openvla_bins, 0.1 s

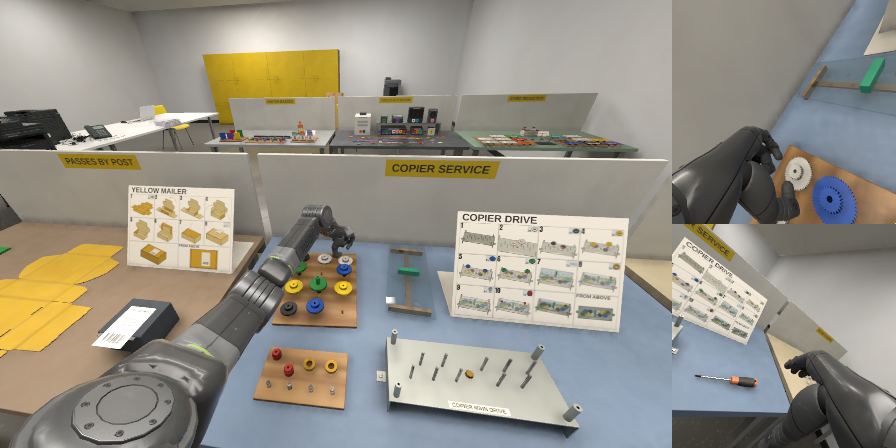R 577 335 169, 26 59 77, 51 -76 40, 96, tips 15 -12 123, 21 106 124, 4 106 125, -13 107 122, -28 104 102. L 27 103 883, 3 85 52, -61 43 -66, 18, tips 17 -23 107, 17 -70 108, 6 -43 74, -10 -40 66, -21 -39 60. Base. Head 38 30. Camera 609, -2 -85 -53

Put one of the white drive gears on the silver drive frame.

128 128 128 128 128 128 255 128 128 128 128 128 128 128 128 128 128 128 128 128 128 128 128 130 130 127 127 129 50 128 128 128 128 128 128 128 128 128 128 128 128 128 128 128 128 128 128 128 128
